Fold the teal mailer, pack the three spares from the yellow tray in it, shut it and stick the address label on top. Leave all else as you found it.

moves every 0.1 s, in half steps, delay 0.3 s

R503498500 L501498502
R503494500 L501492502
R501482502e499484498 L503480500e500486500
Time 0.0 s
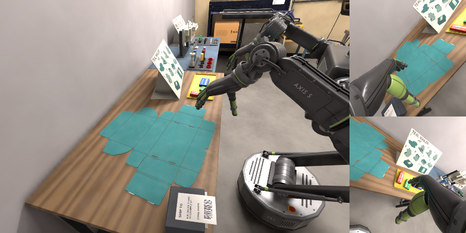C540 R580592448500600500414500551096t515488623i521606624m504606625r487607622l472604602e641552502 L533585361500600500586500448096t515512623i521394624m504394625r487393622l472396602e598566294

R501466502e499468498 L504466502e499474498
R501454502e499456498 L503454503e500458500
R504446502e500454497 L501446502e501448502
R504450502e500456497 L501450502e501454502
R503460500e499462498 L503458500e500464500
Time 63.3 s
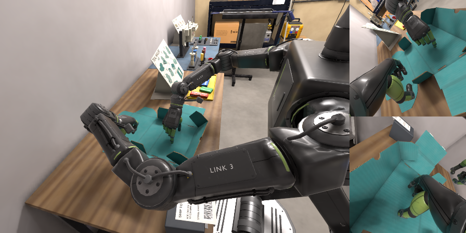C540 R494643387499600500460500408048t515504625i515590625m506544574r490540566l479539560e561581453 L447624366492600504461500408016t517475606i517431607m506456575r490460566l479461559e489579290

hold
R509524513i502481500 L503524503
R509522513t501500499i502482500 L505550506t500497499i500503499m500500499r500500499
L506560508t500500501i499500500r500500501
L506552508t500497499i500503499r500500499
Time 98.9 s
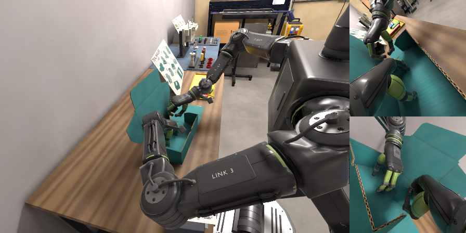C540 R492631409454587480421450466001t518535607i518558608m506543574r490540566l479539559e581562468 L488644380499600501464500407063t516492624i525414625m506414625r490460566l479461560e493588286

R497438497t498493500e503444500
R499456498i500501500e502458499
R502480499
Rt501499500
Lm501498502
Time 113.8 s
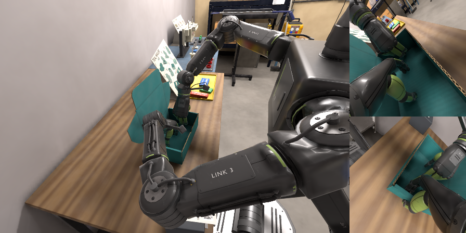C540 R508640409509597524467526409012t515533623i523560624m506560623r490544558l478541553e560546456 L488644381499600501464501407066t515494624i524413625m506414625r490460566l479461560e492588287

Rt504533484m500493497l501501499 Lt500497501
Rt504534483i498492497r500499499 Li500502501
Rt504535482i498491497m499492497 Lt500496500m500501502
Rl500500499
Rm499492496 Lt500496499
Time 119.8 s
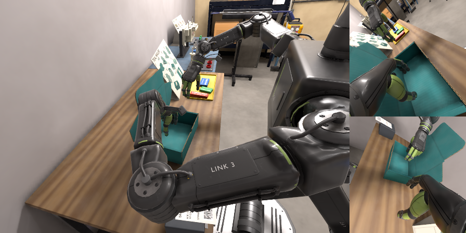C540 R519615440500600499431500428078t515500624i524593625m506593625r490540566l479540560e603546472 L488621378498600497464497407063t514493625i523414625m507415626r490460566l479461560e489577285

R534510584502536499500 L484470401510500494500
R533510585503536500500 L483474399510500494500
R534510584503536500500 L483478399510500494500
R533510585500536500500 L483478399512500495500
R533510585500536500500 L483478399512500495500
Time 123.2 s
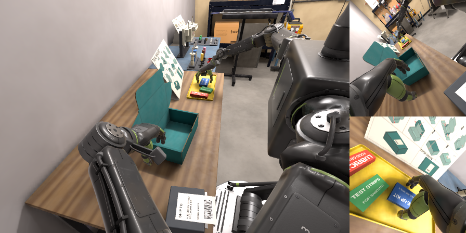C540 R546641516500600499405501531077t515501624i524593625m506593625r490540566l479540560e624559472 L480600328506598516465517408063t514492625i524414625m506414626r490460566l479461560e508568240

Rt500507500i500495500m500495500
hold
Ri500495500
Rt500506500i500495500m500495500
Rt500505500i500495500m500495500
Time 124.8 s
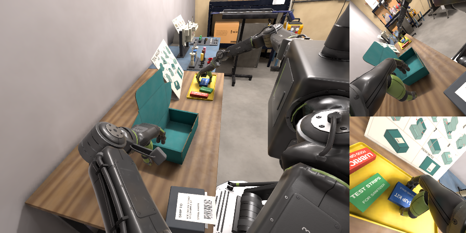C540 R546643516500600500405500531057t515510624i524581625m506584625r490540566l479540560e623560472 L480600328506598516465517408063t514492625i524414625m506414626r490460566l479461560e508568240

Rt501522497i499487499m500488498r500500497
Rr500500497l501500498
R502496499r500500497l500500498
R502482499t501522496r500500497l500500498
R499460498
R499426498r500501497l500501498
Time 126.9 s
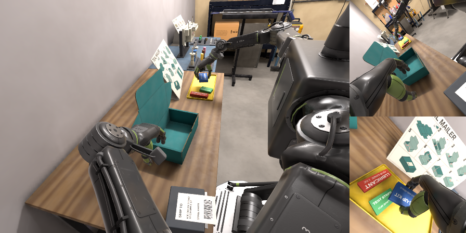C540 R540625500500600500400500503052t515514624i524580626m506581625r490543556l478542551e630557470 L480600328506598516465517408063t514492625i524414625m506414626r490460566l479461560e508568240

R478486424498462501500
R478484424497462500500
R478484424499462498500
R478486424500464500500e468488506 Le498500501
R479486426498464501500e467484504
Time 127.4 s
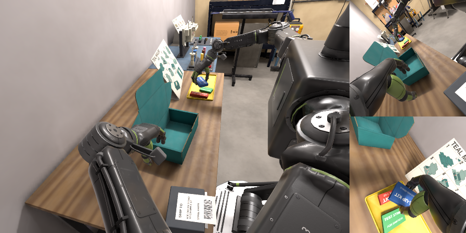C540 R534622480500600500406500467052t515514624i524580626m506581625r490543556l478542551e627557471 L480600328506598516465517408063t514492625i524414625m506414626r490460566l479461560e508568240

R479484426498462501500
R479486423499462498500
R478484424500464500500
R478486424498462501500
R476486426498462501500
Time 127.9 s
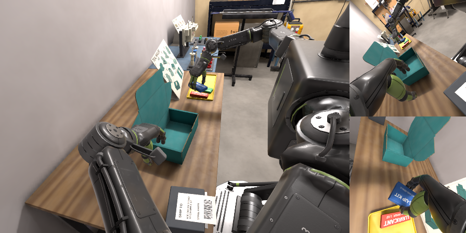C540 R528619459500600500423500436052t515514624i524580626m506581625r490543556l478542551e618554473 L480600328506598516465517408063t514492625i524414625m506414626r490460566l479461560e508568240

R476486426499462498500
R476488426500462500500
R472490424498470501500
R467490415498478501500
R462490409500486500500e428482483
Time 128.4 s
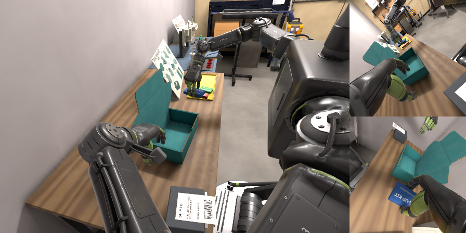C540 R521615439500600500451501413052t515514624i524580626m506581625r490543556l478542551e604552473 L480600328506598516465517408063t514492625i524414625m506414626r490460566l479461560e508568240

R458492404
R455492404
R455494404
R454496403
R454498403
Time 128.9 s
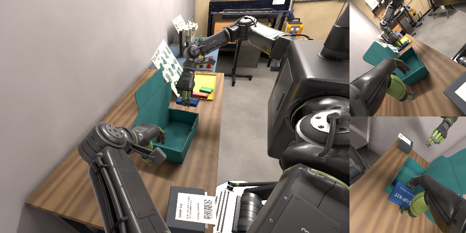C540 R511614414501600501465501406052t515514624i524580626m506581625r490543556l478542551e584549469 L480600328506598516465517408063t514492625i524414625m506414626r490460566l479461560e508568240

R454498403
R452498404
R455514410
R458536420t503522496
R473564450
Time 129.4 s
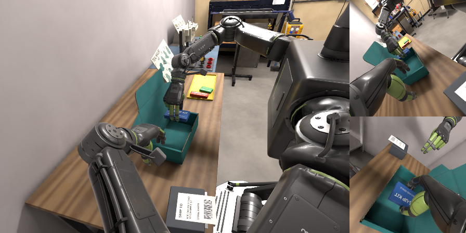C540 R497614387501600500465501406052t515514624i524580626m506581625r490543556l478542551e562546457 L480600328506598516465517408063t514492625i524414625m506414626r490460566l479461560e508568240

R487588482
R496596501
R501584504500500503500
R503564503
R503542503t501520497i499489499m499491498
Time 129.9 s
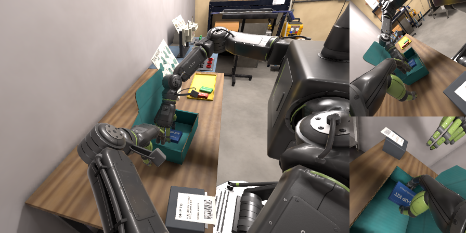C540 R489630372501600500465501406052t516514624i524580626m506580625r490543556l478542551e547553443 L480600328506598516465518408063t514492625i524414625m506414626r490460566l479461560e508568240

R504522502t500509499i500495499m500496499
R504508502t500499500i500501500m500501500
Rt500498500i500503500m500503500
Rt500496500i500505500m500505500
Rt500493500i500509500m500508500r500499502l500499502
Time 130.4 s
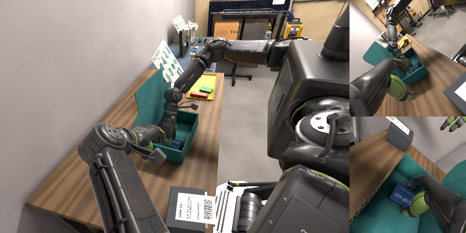C540 R488643373500600500465500406053t516513624i524581625m506580625r490543556l478542551e546563441 L480600328506598516465518408063t514492625i524414625m506414626r490460566l479461560e508568240

Ri500509500m500509500r500498506l501497503
Rt499496500i499509500m500508501r500498504l500498505
Rt499500500i499506500m500506501r500497504l500499503
Rr500498504l500500502
Ri500498500l501500502
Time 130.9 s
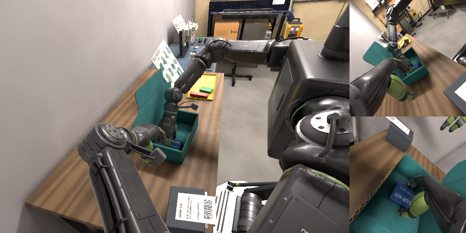C540 R488643373500600500465500406068t516505625i524588626m506588625r490542559l479540553e546563442 L480600328506598516465518408063t514492625i524414625m506414626r490460566l479461560e508568240

Ri500496500
Rr500500502
Rl500500502
R503484500m501505501r500501501
R503458500r500501501l500500502
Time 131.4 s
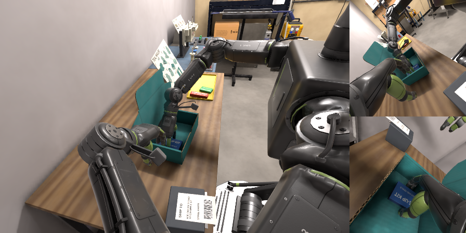C540 R488643373500600500465500406068t515506625i523589626m506589625r490539564l479539557e546563442 L480600328506598516465518408063t514492625i524414625m506414626r490460566l479461560e508568240

R501426502m500498500
R503406503t500502500i500499500m500499500
R509400516t500504500i500496500m499490500
R521408534t500504500m500495500
R534432558t500504500i500496500
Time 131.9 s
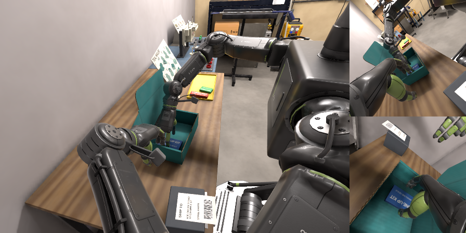C540 R488632373500600500465500406069t515506625i523588626m507592626r490540566l479539559e546558443 L480600328507598516465518408063t514492625i524414625m506414626r490460566l479461560e508568240

R546464582t500501500i501500500m500499499
R552486595t500507500i500497500m500496499r500500499l500500499
R555492595t500501500i501500500m500499500r499500500l501500500
R553494594499502498500t500509500i500495500m500496500r500500499l500500499
R553496594t500498500i500499500m500499500r500500501l500500501
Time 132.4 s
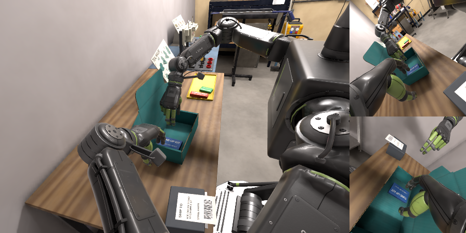C540 R497614388500600500465500406060t515510625i524584626m506585625r490540566l479539559e558546454 L480600328506598516465518408063t514492625i524414625m506414626r490460566l479461560e508568240

R552500595
R550500596502500499500
R549502598
R547506599
R545510599
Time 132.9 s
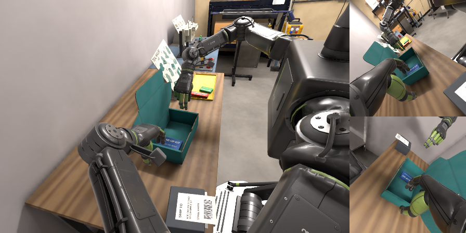C540 R510614414500600500464500407054t515513625i524582626m506582625r490540566l478539560e581549468 L480600328506598516465518408063t514492625i524414625m506414626r490460566l479461560e508568240

R542512598502502499500e552506508
R539516598 Le500490497
R536520598
R535524599
R535526599499502498500
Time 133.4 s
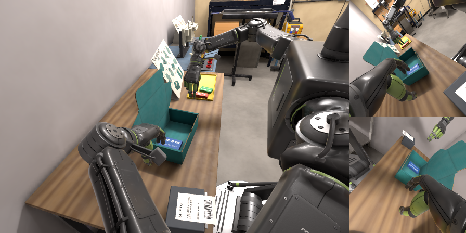C540 R522617441500600500463500407056t515512625i524582626m506582625r490540566l478539560e599552472 L480600328507598516465518408063t514492625i524414625m506414626r490460566l479461560e508568240

R533524598
R535522596
R524514566
R511504525
hold
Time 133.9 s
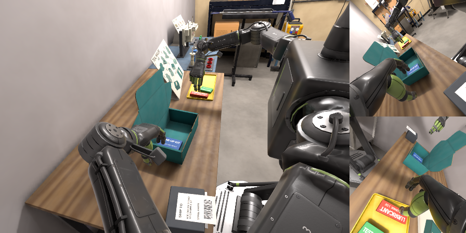C540 R531624469500600499462499408056t515512625i524582626m506582625r490540566l478539560e606556473 L480600328506598516465517408063t514492625i524414625m506414626r490460566l479461560e508567240

hold
hold
R502532499
R502564499
R502568499
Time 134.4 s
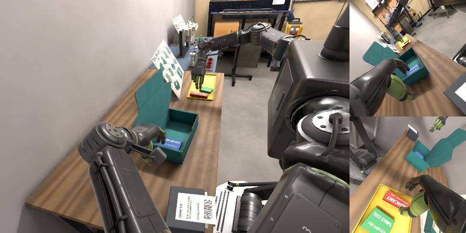C540 R533625475500600499462500407056t515511625i524582626m506582625r490540566l478539560e606557473 L480600328506598516465517408063t514492625i524414625m506414626r490460566l479461560e508567240

R500554497501498502500
R503542497
R503530497
R502516499
Rt500505500i500495500m500496501
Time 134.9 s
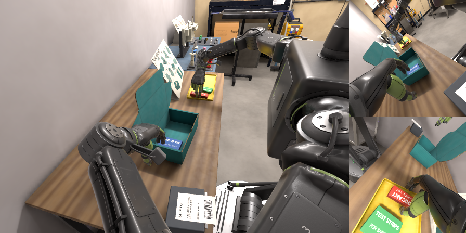C540 R533640475500600500463500407056t515511625i524582626m506582625r490540566l478539560e602562473 L480600328506598516465517408063t514492625i524414625m506414626r490460566l479461560e508567240

R504514502503500497500i500495500
R504514502i500500501m500496501
Rt500504500m500496501
Rt500504500i499501501m500496501
Rt500504500m500495500
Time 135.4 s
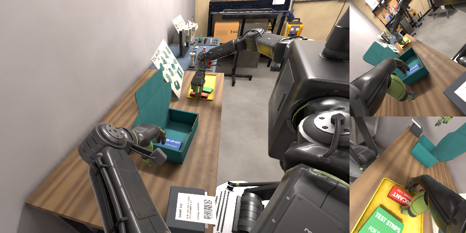C540 R533641474499600498463498407047t515515625i524579625m506576625r490540566l478539560e601564473 L480600328506598516465518408063t514492625i524414625m506414626r490460566l479461560e508567240

Rt500504500i500501500m500494500
Rt500505500m500494500
Rt500505500m500495500
Rt500503499i500498500m500498499
Rt500511497i499494500m500495497r500500498l501500498
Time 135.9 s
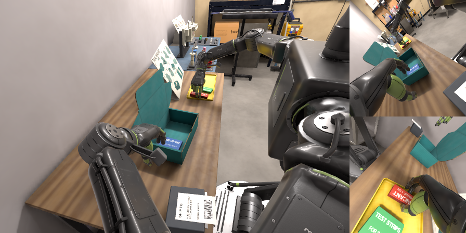C540 R533641474499600498463498407040t515520625i524579625m506570626r490540566l478539560e601564473 L480600328506598516465518408063t514492625i524414625m506414626r490460566l479461560e508567240

Rt501519495i499490499m499491496r500500497
Rt501521495i499489500m499489496l501500497
Rm499487496r500500497l501500497
R506506508t500516496m500485495r500500497
R506492508r500500497l501500498
R505462506i499491499r500500497l500500498
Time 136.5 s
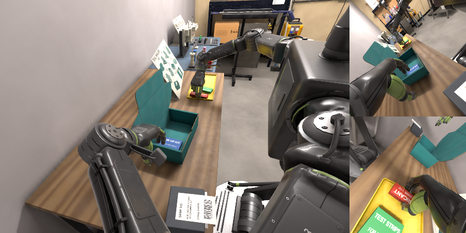C540 R533641474499600498463498407034t516525624i524577624m506570625r490540564l479539558e601564473 L480600328506598516465518408063t514492625i524414625m506414626r490460566l479461560e508567240

R503422500
R502422496t500517495i499497499r500500497l500500498e517468504
R502458496
Rr500501498l500501498
hold
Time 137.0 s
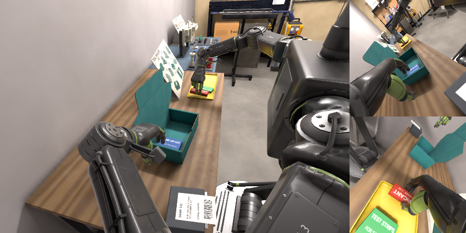C540 R533633475500600500463500407031t516525624i524572625m506570626r490540560l479539554e604560473 L480600329507598516465517408063t514492625i524414625m506414626r490460566l479461560e508567240

hold
Rr499501499l500501499
R499494493
R488482458
R474470420t499517495r500502499l500501499
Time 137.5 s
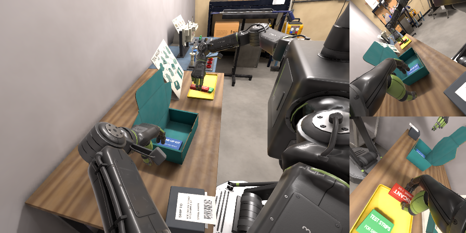C540 R533628475500600500463500407031t516525624i523572625m506570626r491541557l479540552e605558473 L480600328506598516465517408063t514492625i524414625m506414626r490460566l479461560e508567240

R468464404
R467464402500498500500
R467464402
R468466404e471478496
R465470404
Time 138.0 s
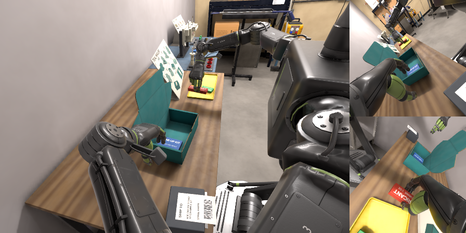C540 R529623461500600501463501407031t516525624i523572625m506570626r490542556l478542551e605556473 L480600328506598516465517408063t514492625i524414625m506414626r490460566l479461560e508567239

R464474402498498501500
R461482402
R458486402
R455490404
R454494405
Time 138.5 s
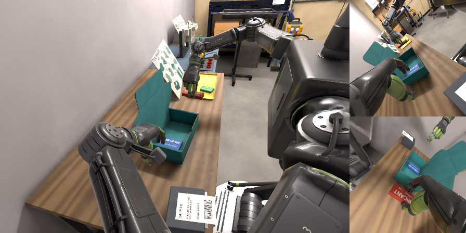C540 R519615434501600500464501407031t516525624i523572625m506570626r490543556l478542551e596551472 L480600328506598516465517408063t514492625i524414625m506414626r490460566l479461560e508567240

R451496405e421482465
R449502409
R451520418
R457546434t498517496i501498500m499485494
R473574465
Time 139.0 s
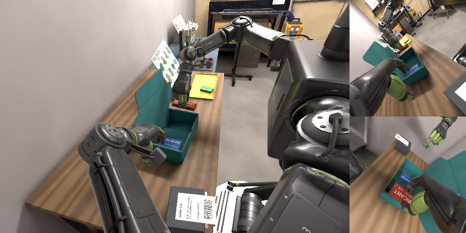C540 R506613407501600500465500407031t516525624i523572625m506570626r490543556l478542551e575547465 L480600328506598516465517408063t514492625i524414625m506414626r490460566l479461560e508567239

R489594491500500503500
R500592503
R503578503
R503558503
R501536502t499513497m500489496
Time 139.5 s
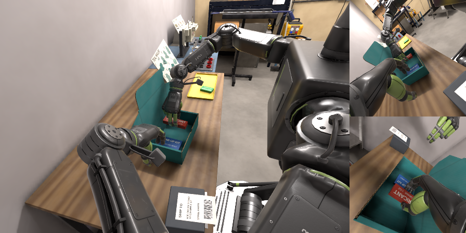C540 R496629393501600500465500407031t515525624i524572625m505570626r490543556l478542551e560554456 L480600328507598516465518408063t514492625i524414625m506414626r490460566l479461560e508567239

R503516500t500504499i500499500m500496499
Rt500499500i500502500m500502501
Rt500498500i500504500m500504501
Rt500496500i500506500m500506500
Rt500493500i500505500m500509500r500500503l500498504
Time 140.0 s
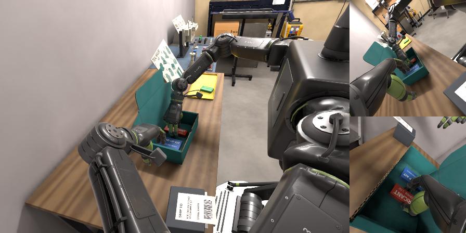C540 R495642393500600500464500407032t515523624i524571625m505569625r490543556l478542551e558562454 L480600328506598516465518408063t514492625i524414625m506414626r490460566l479461560e508567239

Rt500492500m501510500r500499504l500499503
Rt501493500m501509500r500498507l501498506
Rt501498500l501499502
Rt500501500r500500504l500500502
Rt500502500i500500501m501502501r500500502l500500502
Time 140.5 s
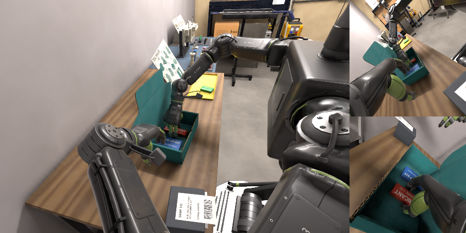C540 R496643393500600500464500407046t514517624i524578625m505577625r490542558l478540553e558563454 L480600328507598516465518408063t514492625i524414625m506414626r490460566l479461560e508567239

Rm501500501r500500502
Ri499501501
Rm500499501r500499501l500500502
Rm500498500r500499501
R503496503i500501500
R503476503m500497500
R501448502
R500418500i500499499l501499500
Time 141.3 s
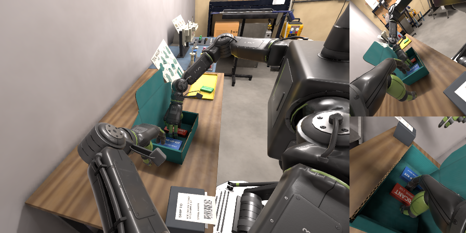C540 R496643393500600500464500407049t515515624i523578626m507581626r490540565l478540559e558563454 L480600328506598516465518408063t514492625i524414625m506414626r490460566l479461560e508567239

R504400502t500494501i500505500m499506500
R514398520t500488500i500511500m499511500
R528412539
R545442562
R559472581
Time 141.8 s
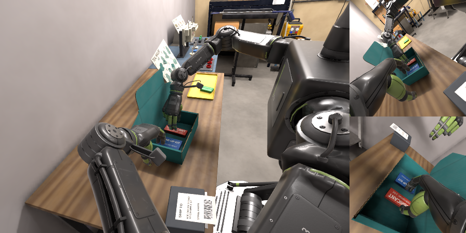C540 R496627393500600500464500407049t515515624i523579625m507579626r490540566l479539559e560553456 L480600328507598516465518408063t514492625i524414625m506414626r490460566l479461560e508567239

R561490590499502498500
R556496594500504497500
R553500597502506499500
R550504596500506500500
R548508596499506498500
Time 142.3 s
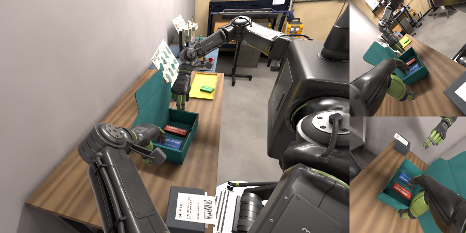C540 R508613411499600500464500407070t515504624i523589626m506589626r490540566l479539559e579548467 L480600328506598516465518408063t514492625i524414625m506414626r490460566l479461560e508567239

R547510599500506497500
R548512596502504499500
R548514596502504499500
R548514593502506499500e544508502
R549514595500506500500e540506500
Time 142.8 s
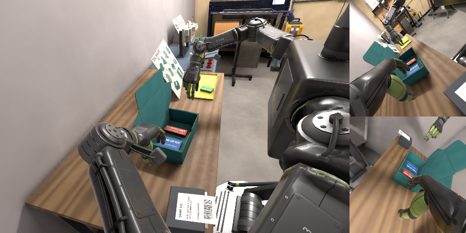C540 R521615438500600499458500409071t515504624i523589626m506589626r490540566l479539559e600552473 L480600328506598516465518408063t514492625i524414625m506414626r490460566l479461560e508567239

R551516593500506500500e531506500
R551516593502506499500
R548514593502504499500
R548514593502504499500
R549514595502506499500
